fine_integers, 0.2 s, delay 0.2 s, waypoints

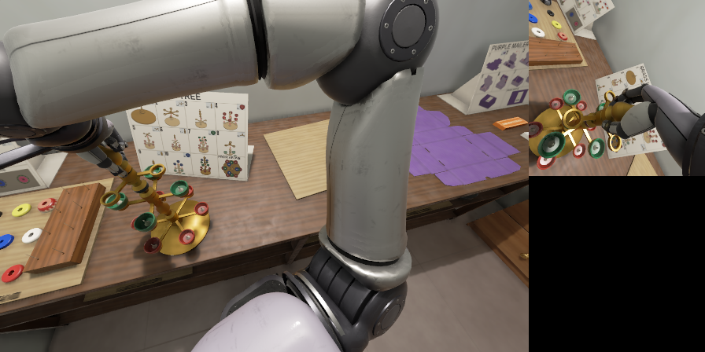R 424 85 307, -2 0 -100, 100 7 -2, 23, tips 12 22 104, 20 58 105, 5 57 105, -8 36 47. Base. Head -31 54. Camera 113 -39 557, 51 -30 -81, -51 -86 0
42419,8467,30718,-21363,-22833,132,2255,1223,2233,10413,1985,5784,10464,486,5711,10516,-836,3578,4727,0,0,0,-5382,9411

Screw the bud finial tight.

42419,8467,30718,-29950,-9427,31,805,1497,3735,10011,1893,5077,10297,485,4821,10216,-832,3504,4781,-8,-18,-1,-5374,9409
